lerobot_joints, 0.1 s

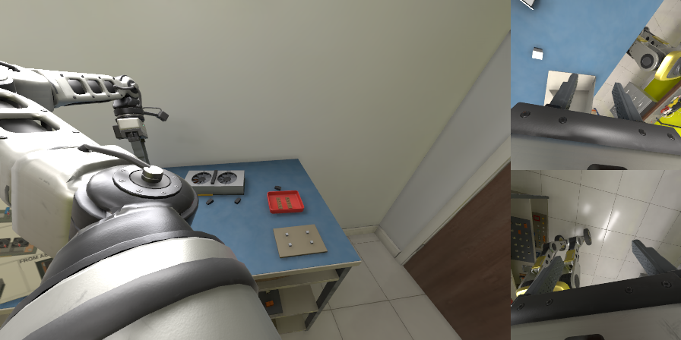R joints 50 88 -20 128 -72 114 -137, 280 -356 1143, 0 0 -100, 0 -100 0, 110. L joints 61 130 -82 77 -57 104 -57, 37 611 1083, -9 -44 -89, -6 -89 44, 56. Torso joints 471. Base. Head 57 36. Camera 87 74 1361, 44 68 -58, 84 -54 0
{"right_j1.pos": 49.8, "right_j2.pos": 87.5, "right_j3.pos": -19.8, "right_j4.pos": 127.6, "right_j5.pos": -71.8, "right_j6.pos": 114.5, "right_j7.pos": -136.9, "right_grip.pos": 100, "left_j1.pos": 60.9, "left_j2.pos": 129.6, "left_j3.pos": -81.7, "left_j4.pos": 77.3, "left_j5.pos": -57.4, "left_j6.pos": 104.1, "left_j7.pos": -56.9, "left_grip.pos": 51, "t1.pos": 471.1, "forward.pos": 0.0, "left.pos": 0.0, "turn_left.pos": 0.0, "pan.pos": 57.3, "tilt.pos": 35.5}

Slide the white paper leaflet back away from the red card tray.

{"right_j1.pos": 49.9, "right_j2.pos": 87.3, "right_j3.pos": -19.7, "right_j4.pos": 127.6, "right_j5.pos": -71.9, "right_j6.pos": 114.6, "right_j7.pos": -136.8, "right_grip.pos": 100, "left_j1.pos": 55.8, "left_j2.pos": 131.8, "left_j3.pos": -82.6, "left_j4.pos": 75.4, "left_j5.pos": -53.2, "left_j6.pos": 106.1, "left_j7.pos": -68.5, "left_grip.pos": 51, "t1.pos": 471.0, "forward.pos": -0.1, "left.pos": 0.0, "turn_left.pos": 0.0, "pan.pos": 57.1, "tilt.pos": 35.5}
